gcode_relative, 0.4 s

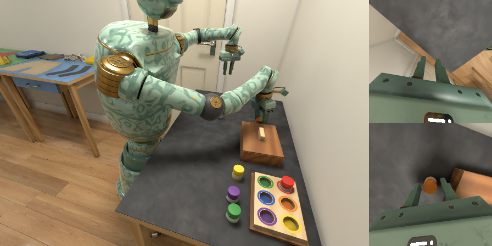R 582 101 841, 14 8 -99, 51 -86 0, 50. L 375 396 949, -1 0 -100, -86 -51 1, 24. Base. Camera 464 -676 1298, -26 79 -56, 95 32 1

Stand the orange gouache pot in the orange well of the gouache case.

T1 G91 G1 X-0.5 Y0.4 Z-7.4
